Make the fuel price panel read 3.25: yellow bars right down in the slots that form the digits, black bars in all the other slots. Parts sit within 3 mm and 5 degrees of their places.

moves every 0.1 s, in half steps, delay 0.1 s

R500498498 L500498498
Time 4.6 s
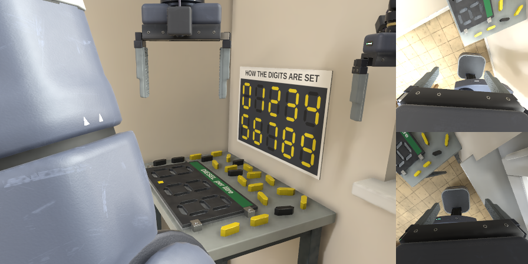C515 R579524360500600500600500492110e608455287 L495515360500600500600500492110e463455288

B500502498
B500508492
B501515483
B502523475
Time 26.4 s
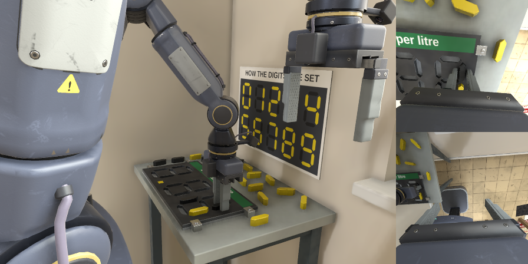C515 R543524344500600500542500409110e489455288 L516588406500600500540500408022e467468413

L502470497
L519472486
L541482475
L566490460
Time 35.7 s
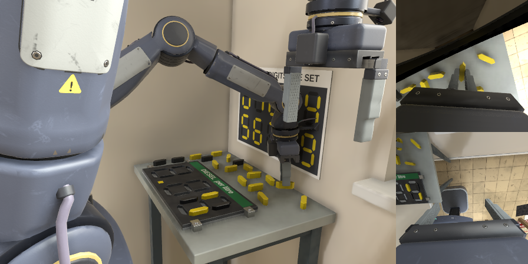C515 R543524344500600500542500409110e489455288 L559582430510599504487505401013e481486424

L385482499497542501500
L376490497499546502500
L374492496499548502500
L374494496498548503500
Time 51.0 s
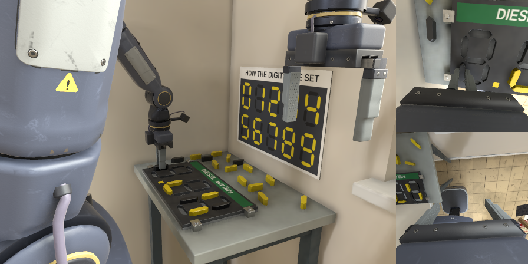C515 R543524344500600500542500409110e489455288 L472587468499600509540508409013e437465435

hold
hold
L498500499
hold
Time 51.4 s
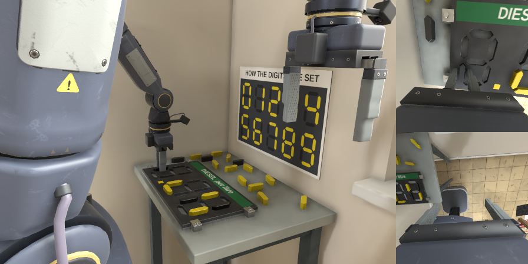C515 R543524344500600500542500409110e489455288 L472588468499600509540508409022e437466435

hold
hold
L498482499
L502468501
L520468514
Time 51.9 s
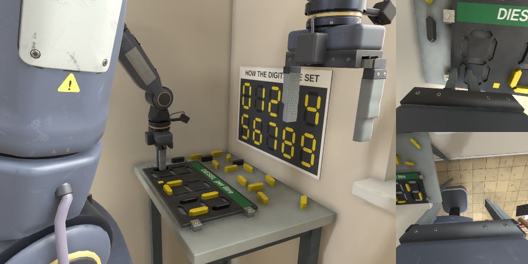C515 R543524344500600500542500409110e489455288 L472586468499600509540508409022e436465434

L540478530498498499500
L564484549496496499500
L579486561496496499500
L586490566494496498500
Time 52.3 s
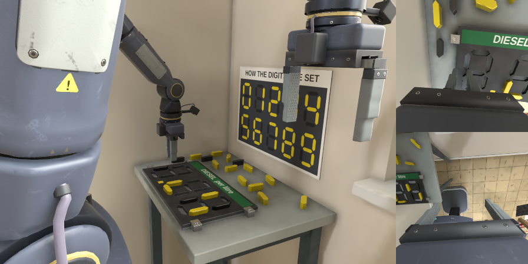C515 R543524344500600500542500409110e489455288 L485581478499600506542506410022e441469438

L586496566494496498500
L586504566494496498500
L585512563496496499500
L569516552497498498500
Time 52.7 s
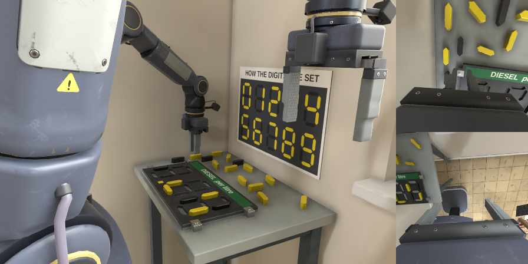C515 R543524344500600500542500409110e489455288 L502581491499600501545502411022e451478445

L552518541
L527514521501498498500
L511512505
hold
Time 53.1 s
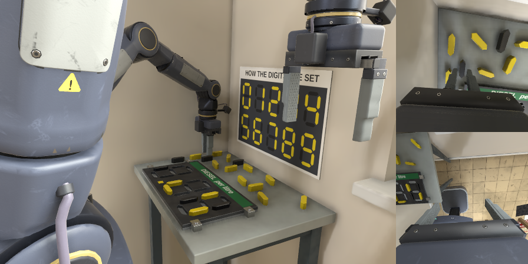C515 R543524344500600500542500409110e489455288 L512586498500600500546500411022e461491450

hold
hold
L497510498
L498520496500502500478
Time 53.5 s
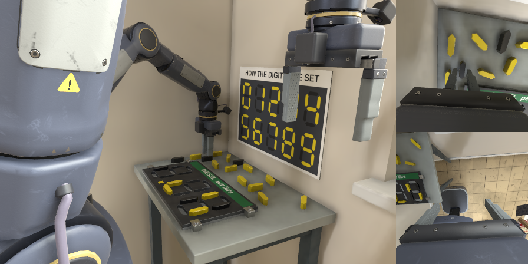C515 R543524344500600500542500409110e489455288 L511587498500600500546500411022e461491450

L498518496
L498510499
hold
hold
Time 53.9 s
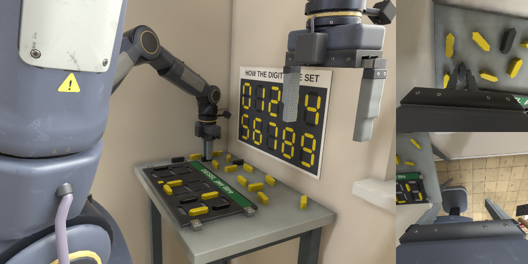C515 R543524344500600500542500409110e489455288 L511590498500600500545500411013e461492451

hold
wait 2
L499478497
L497460493
L492456470
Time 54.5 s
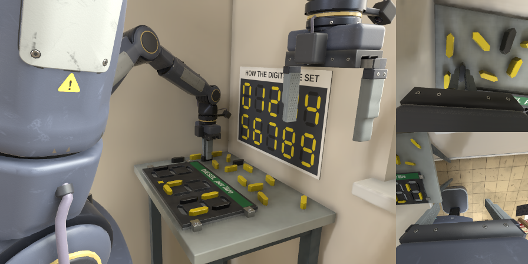C515 R543524344500600500542500409110e489455288 L511588498500600500545500411013e461492451

L485464441
L479470410500502500500e468440466
L475480388500504500500
L472490381500504500500
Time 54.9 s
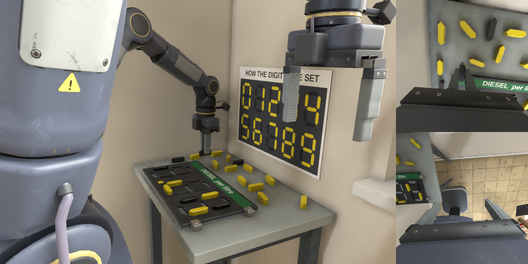C515 R543524344500600500542500409110e489455288 L509580486500600501545500411013e455481445

L469496379499504502500
L469504379497504501500
L473510384497504501500
L476512401
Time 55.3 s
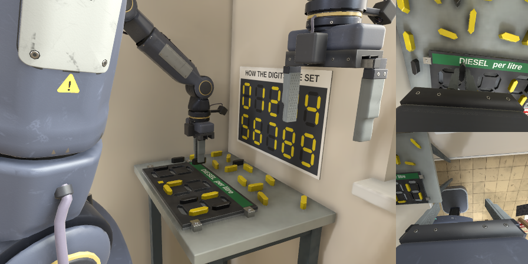C515 R543524344500600500542500409110e489456288 L503580461500600500542500409013e449469435

L480512426500502500500
L488514460
L495514487
L498508499
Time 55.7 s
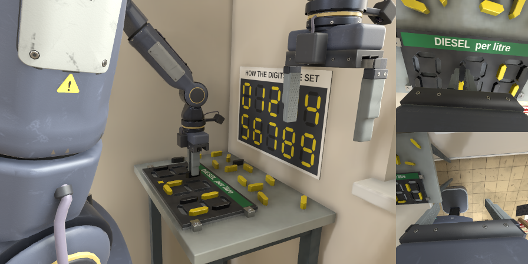C515 R543524344500600500542500409110e489456288 L499583445500600501540500409013e448466430

hold
hold
hold
L498504499
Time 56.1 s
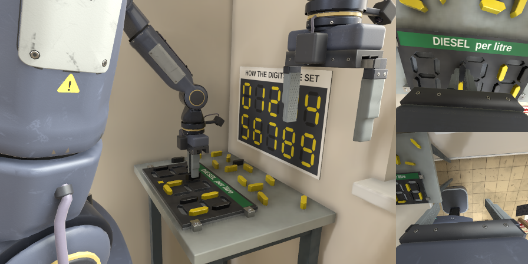C515 R543524344500600500542500409110e489456288 L499584445500600500541500409013e449466430

L498510499
L498512499
L498512499
L498512499
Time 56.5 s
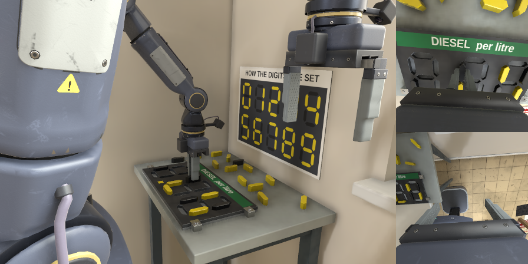C515 R543524344500600500542500409110e489456288 L499586445500600500540500409013e450467431

L498512499500500500510
L498506499500500500509
hold
hold
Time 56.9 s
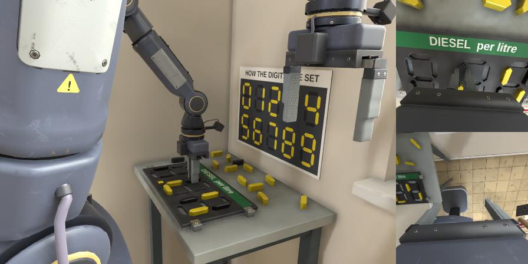C515 R543524344500600500542500409110e489455288 L499588445500600500541500409013e451468432

hold
hold
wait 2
L500482500
L503468502
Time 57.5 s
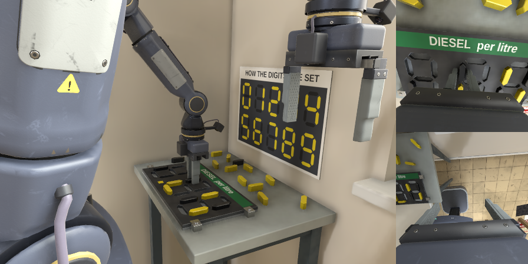C515 R543524344500600500542500409110e489456288 L499587445500600500541500409022e451468431

L516470516
L532480534501498498500
L551486557
L563486570501498498500
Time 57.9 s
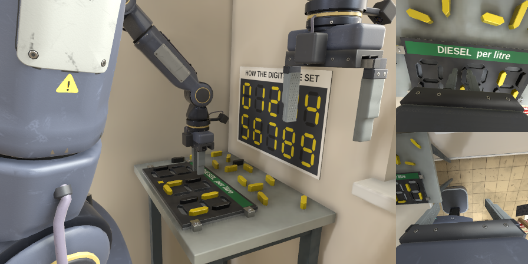C515 R543524344500600500542500409110e489456288 L504582450501600500541500409022e450468432

L568490574501496496500
L571492577501496496500
L571498577502496497500
L570502575
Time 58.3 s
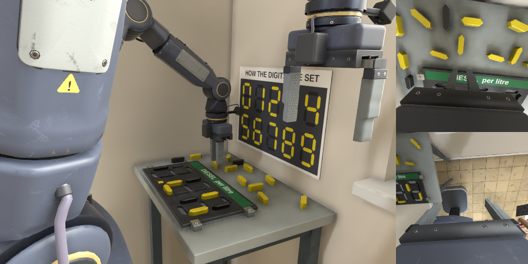C515 R543524344500600500542500409110e489455288 L521581469503600501544500410022e461479439

L570506575502496497500
L567510572
L556512560502498497500
L542512545502498497500
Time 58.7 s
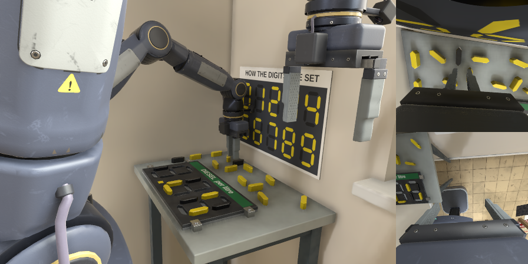C515 R543524344500600500542500409110e489455288 L534583483503600501545500411022e470491443

L522512525
L505510506
L500504500
hold
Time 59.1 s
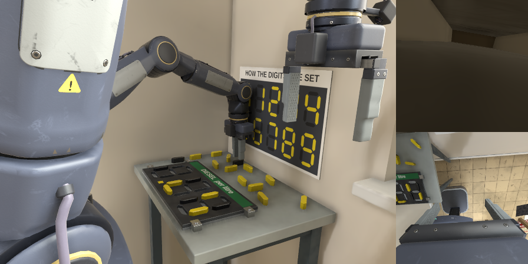C515 R543524344500600500542500409110e489455287 L539586488505600502546500411022e475500445

hold
L498510499
L497522498500500500478
L497520498
